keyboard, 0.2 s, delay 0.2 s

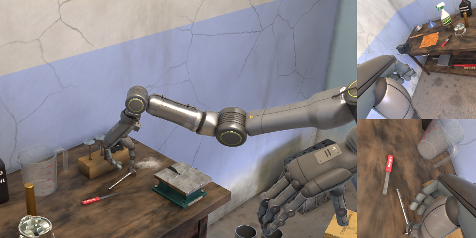R -151 978 1566, 30 95 10, -95 30 -3, 26, tips 18 34 148, 28 78 149, 7 77 149, -12 48 79, -26 47 70. L 241 567 745, 0 100 0, 100 0 2, 114, tips 18 13 147, 25 -124 148, 5 -124 149, -15 -125 145, -33 -123 122. Camera 1057, 2 46 89, 100 -4 0

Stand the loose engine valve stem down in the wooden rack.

R> d7 f2 w7 k3 q13 j3
